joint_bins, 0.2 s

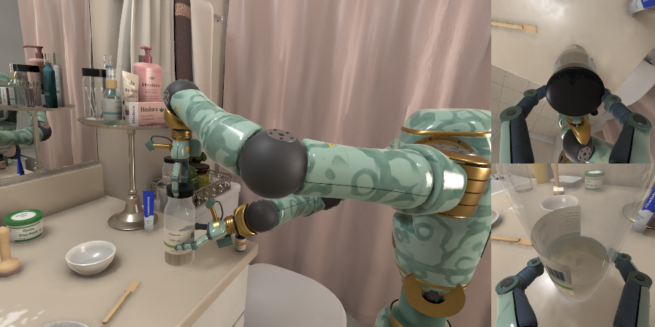R joints 60 -14 -77 69 -9 -51 155, 474 250 47, 80 49 -34, 53 -85 1, 53, tips 0 -28 96, 0 36 97. L joints 100 46 -79 76 89 -105 144, 478 250 158, 1 1 -100, 40 -92 -1, 46, tips 0 30 96, 0 -27 96. Torso joints 341. Camera 126 686 359, 43 -87 -25, -89 -46 7

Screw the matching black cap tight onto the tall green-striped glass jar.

128 128 128 128 128 128 128 117 128 128 128 128 128 128 125 129 128 129 127 131 121 96 128 128 128 128 128 128 128
